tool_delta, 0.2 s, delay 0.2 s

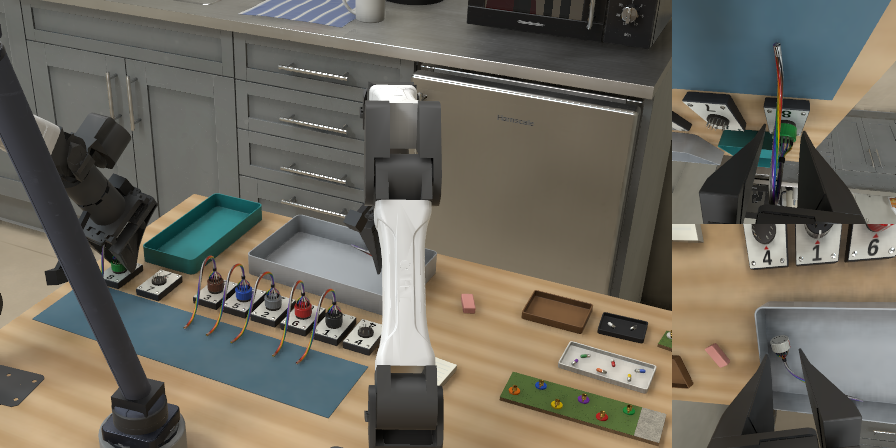R 89 726 1220, 11 99 -7, -94 13 31, 35. L -330 752 1271, 30 83 47, -82 -3 58, 42. Camera 778, 0 47 88, 100 -1 0

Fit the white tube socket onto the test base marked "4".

R494495530500501500497 L500500492500502500500
